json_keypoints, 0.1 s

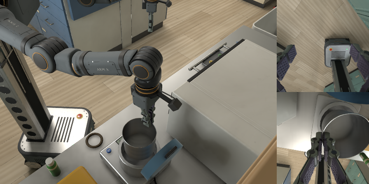R 635 -481 230, 6 -4 -100, -56 -83 0, 2. L 641 215 119, 0 0 -100, 0 -100 0, 106. Camera 618 -907 844, -2 66 -75, 100 4 1
{"right": {"points": [628.0, -476.5, 349.6, 641.3, -472.0, 230.0, 629.0, -490.1, 229.9]}, "left": {"points": [641.3, 215.1, 239.3, 641.0, 152.5, 119.1, 641.1, 278.5, 119.4]}}

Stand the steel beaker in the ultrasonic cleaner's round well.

{"right": {"points": [627.5, -475.1, 350.1, 640.4, -471.7, 230.4, 629.2, -488.2, 230.4]}, "left": {"points": [641.1, 215.6, 239.2, 640.9, 152.7, 119.1, 641.0, 278.7, 119.3]}}
